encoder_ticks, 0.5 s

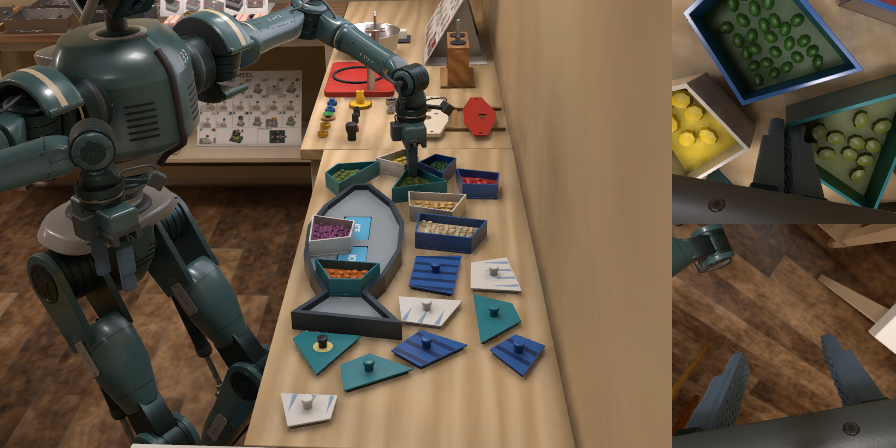R joints 82 83 -70 132 -83 99 -29, 314 -320 181, 0 0 -100, 98 -18 0, 61. L joints 74 95 -94 103 -93 71 49, 325 522 32, 0 0 -100, 65 -76 0, 3. Torso joints 363. Base. Camera 1282 -1077 847, -53 72 -45, 82 57 -4
2983,2988,1250,3551,1109,3179,1712,61,2893,3133,984,3218,988,2854,2600,3,363,0,0,2048

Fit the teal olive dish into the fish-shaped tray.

2983,2989,1250,3552,1109,3178,1712,61,2907,3147,1011,3236,995,2894,2603,0,363,0,0,2048
